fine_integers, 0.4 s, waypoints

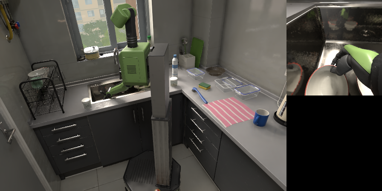R 553 -381 687, 42 32 -85, 30 -93 -21, 1, tips 15 37 124, 21 55 125, 3 52 125, -12 51 122. Base. Camera -278 1068 1710, 23 -83 -51, -97 -21 -8
55286,-38058,68688,-27574,-3514,-6879,118,1495,3709,12435,2080,5459,12501,349,5195,12549,-1220,5132,12169,0,0,0

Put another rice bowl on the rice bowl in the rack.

55323,-38134,69404,-27618,-3332,-6908,38,2047,7606,10117,1865,2774,11223,525,4129,11797,-1221,4818,12171,-14,0,4
